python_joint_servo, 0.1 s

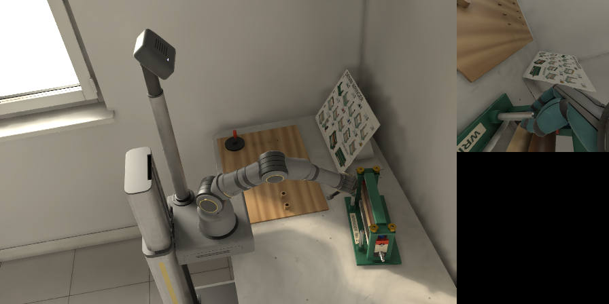R joints 21 50 24 86 41 31 -128, 599 75 853, 37 -3 -93, 18 98 4, 5, tips 13 26 104, 13 49 106, 6 37 53. Torso joints 539. Base. Camera 104 -1138 2283, 2 74 -67, 98 -13 -12
arm.servo_j([0.366, 0.865, 0.426, 1.509, 0.720, 0.544, -2.232])
arm.gripper.move(0.005)
arm.move_thumb(0.013, 0.026, 0.104)
arm.move_index(0.013, 0.049, 0.106)
arm.move_middle(0.006, 0.037, 0.053)
torso.move(0.539)
base.move(0.000, 0.000, 0.000)

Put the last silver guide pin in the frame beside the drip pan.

arm.servo_j([0.364, 0.853, 0.424, 1.510, 0.718, 0.551, -2.221])
arm.gripper.move(0.007)
arm.move_thumb(0.013, 0.024, 0.104)
arm.move_index(0.013, 0.051, 0.106)
